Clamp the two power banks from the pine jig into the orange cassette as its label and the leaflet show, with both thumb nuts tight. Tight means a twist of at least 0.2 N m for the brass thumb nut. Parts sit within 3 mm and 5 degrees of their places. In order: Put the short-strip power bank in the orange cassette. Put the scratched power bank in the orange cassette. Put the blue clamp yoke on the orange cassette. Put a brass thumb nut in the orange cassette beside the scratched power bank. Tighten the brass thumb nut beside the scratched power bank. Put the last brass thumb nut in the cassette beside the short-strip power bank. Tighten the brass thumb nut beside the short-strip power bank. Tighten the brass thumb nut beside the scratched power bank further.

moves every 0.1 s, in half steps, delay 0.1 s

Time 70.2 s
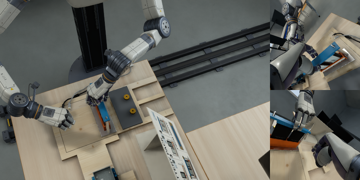C560 R444789373546588491587453484000t521545580i517548624m506544574r490540566l477539560e353746443 L471787398508598480594500535035t515478624i524428626m507428626r490460562l479461556e533765478

L500456500r500500502
L500454500r500500502l500500502
L500462500l500500502
L500476500
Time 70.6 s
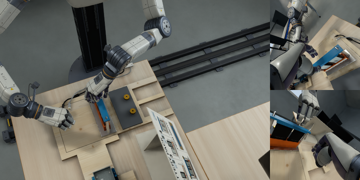C560 R444789373546588491587453484000t521545580i517548624m506544574r490540566l477539560e353746443 L471779398508598480594500535038t515480624i524427626m507427626r490460566l479461558e534762476

L500488500
hold
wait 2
Lt500501500i500498500m499501499
Lt499509502i498489502m499512492
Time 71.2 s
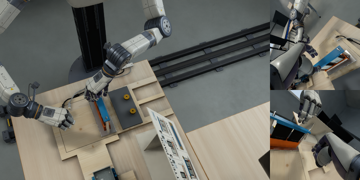C560 R444789373546588491587453484000t521545580i517548624m506544574r490540566l477539560e353746443 L471777398508598480594500535038t515480624i524427626m507427626r490460566l478461559e534761475

Lt500520501i496480501m498523477
Lt500524500i495474499m500526460
Lt500523497i494479496m501515462
Lt500515497i495488497m501506474
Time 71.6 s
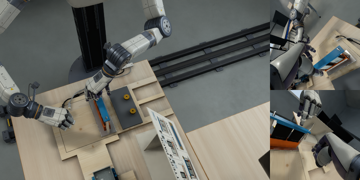C560 R444789373546588491587453484000t521545580i517548624m506544574r490540566l477539560e353746443 L471777398508598480594500535059t515502626i519402626m506454593r490460566l478461559e534761475

Lm500502492
Lm500501495
Lt501500500i500501500
L507502505500492500500t500489502i500511502
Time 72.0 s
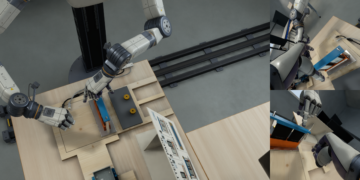C560 R444789373546588491587453484000t521545580i517548624m506544574r490540566l477539560e353746443 L471777398508598480594500535072t515512623i515395624m506457576r490460566l478461559e534761475

L520502514502482504500t500489501i500512501
L533504524505470505500t500486501i500515501
L546506531507460507500t500489500i500512500
L553508536507454507500t500489500i500512500e541526541
